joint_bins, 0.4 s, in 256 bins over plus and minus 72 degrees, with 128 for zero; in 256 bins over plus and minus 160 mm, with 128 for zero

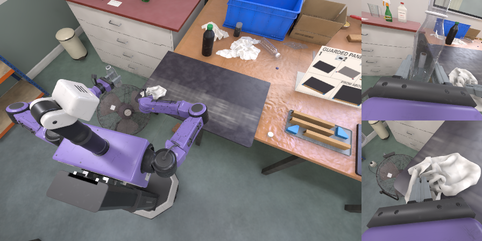R joints 84 22 72 107 10 63 63, 519 73 856, 65 40 -65, 53 -85 1, 3. L joints 86 85 69 124 -49 30 114, 567 282 964, 94 -31 -14, -31 -95 0, 50. Torso joints 719. Base. Camera -50 -372 1823, 42 15 -90, 27 -96 -4

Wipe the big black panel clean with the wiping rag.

125 119 131 110 132 120 126 0 128 128 128 128 128 128 127 119 128 128 128 128
